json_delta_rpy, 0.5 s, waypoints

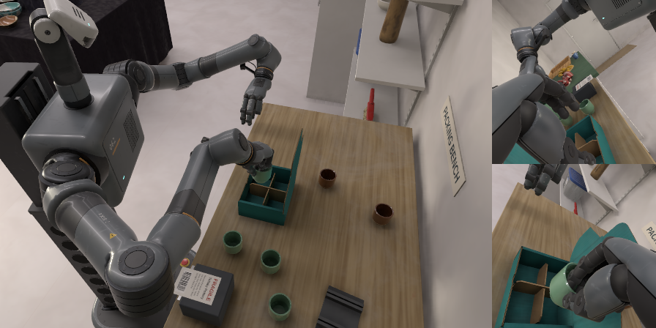R 473 17 223, 4 5 -100, 62 78 6, 1, tips 17 39 123, 24 57 124, 6 56 125, -13 42 57. L 449 258 224, -10 -38 -92, 23 89 -39, 60, tips 17 -9 124, 27 -85 125, 6 -85 125, -13 -41 67. Base. Camera 474 -647 941, -3 69 -72, 100 4 0

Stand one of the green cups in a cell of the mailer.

{"right": {"position": {"x": 5.4, "y": 90.7, "z": -68.4}, "rotation": {"roll": 1.4, "pitch": -1.4, "yaw": -9.6}, "grip": 0.00, "thumb": {"thumb_x": 2.0, "thumb_y": 17.0, "thumb_z": -6.0}, "index": {"index_x": -1.0, "index_y": -8.9, "index_z": -3.4}, "middle": {"middle_x": 0.0, "middle_y": -10.0, "middle_z": -5.0}, "ring": {"ring_x": 0.0, "ring_y": 1.0, "ring_z": -1.0}}, "left": {"position": {"x": 0.1, "y": 0.0, "z": -0.1}, "thumb": {"thumb_x": 0.2, "thumb_y": -0.3, "thumb_z": 0.0}, "index": {"index_x": -0.2, "index_y": 0.2, "index_z": 0.0}, "middle": {"middle_x": 0.0, "middle_y": 0.3, "middle_z": 0.5}, "ring": {"ring_x": 0.0, "ring_y": 0.0, "ring_z": 0.1}}}
